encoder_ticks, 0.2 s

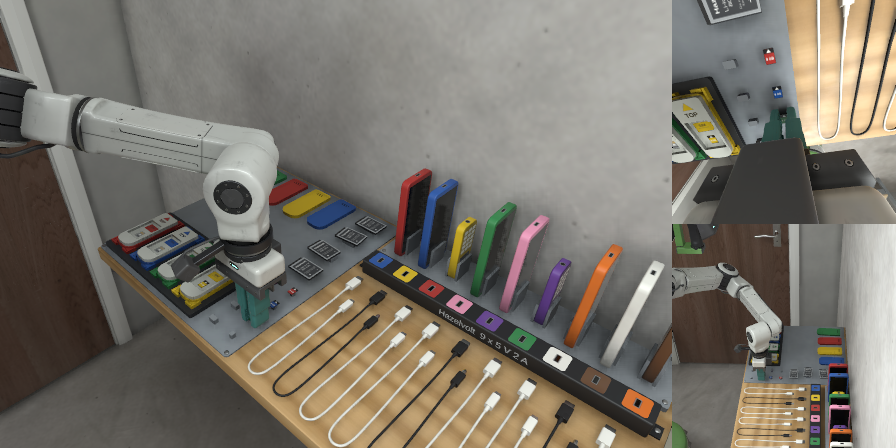R joints -65 68 110 113 -62 -81 -54, 669 15 18, 0 0 -100, 1 -100 0, 10. Torso joints 510. Base. Camera 364 -412 544, 61 54 -58, 67 -74 2
1304,2823,3301,3336,1347,1121,1430,10,510,0,0,2048

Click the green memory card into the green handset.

1303,2830,3293,3347,1339,1113,1426,7,510,0,0,2048
